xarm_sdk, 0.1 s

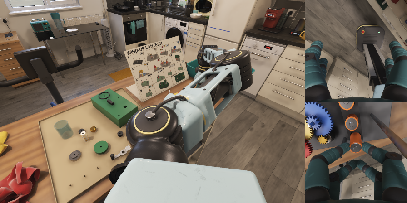R -122 -713 87, -4 14 -99, -95 -30 0, 17, tips 19 -17 131, 19 16 131, -19 7 131, -19 -4 131. L 328 226 282, 0 0 -100, 0 -100 0, 112, tips 19 66 131, 19 -66 131, -19 -66 131, -19 66 131. Base. Head -83 41. Camera 60 -85 565, 9 -75 -66, -99 -12 0
right.set_servo_cartesian([-121.8, -712.6, 86.8, -179.9, 8.5, -72.7])
right.set_gripper_position(128)
right.move_thumb(18.8, -16.8, 130.6)
right.move_index(18.6, 16.2, 131.1)
right.move_middle(-18.6, 7.0, 130.5)
right.move_ring(-18.6, -3.8, 130.7)
left.set_servo_cartesian([327.6, 226.4, 281.8, -180.0, 0.0, 0.0])
left.set_gripper_position(850)
left.move_thumb(18.6, 66.1, 131.0)
left.move_index(18.6, -66.1, 131.0)
left.move_middle(-18.6, -66.1, 131.0)
left.move_ring(-18.6, 66.1, 131.0)
base.move(0.0, 0.0, 0.0)
head.move(-83.0, 41.2)

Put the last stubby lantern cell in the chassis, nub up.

right.set_servo_cartesian([-121.8, -712.6, 80.4, -179.9, 8.5, -72.7])
right.set_gripper_position(16)
right.move_thumb(18.8, -6.4, 126.9)
right.move_index(18.6, 0.4, 124.7)
right.move_middle(-18.6, -6.9, 123.3)
right.move_ring(-18.6, 12.2, 122.2)
left.set_servo_cartesian([327.4, 226.4, 281.8, -180.0, 0.0, 0.1])
base.move(-0.2, -0.1, 0.0)
